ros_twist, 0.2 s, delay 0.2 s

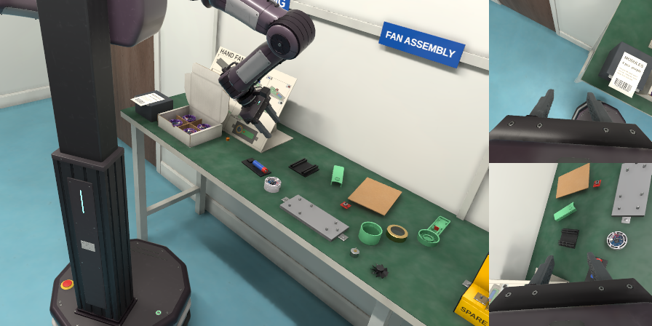R 249 -450 176, 25 -61 -75, -89 16 -42, 61. L 408 280 169, 38 -5 -92, -13 -99 0, 61. Base. Camera -1015 -651 829, 83 18 -53, 27 -96 9

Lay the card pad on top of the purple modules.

right_twist: {linear: {x: -0.047, y: -0.167, z: -0.052}, angular: {x: -0.09, y: -0.42, z: -0.50}}
right_gripper: {position: 0.061}
left_twist: {linear: {x: 0.000, y: 0.000, z: 0.000}, angular: {x: 0.00, y: 0.00, z: 0.00}}
left_gripper: {position: 0.061}
cmd_vel: {linear: {x: 0.000, y: 0.000}, angular: {z: 0.00}}
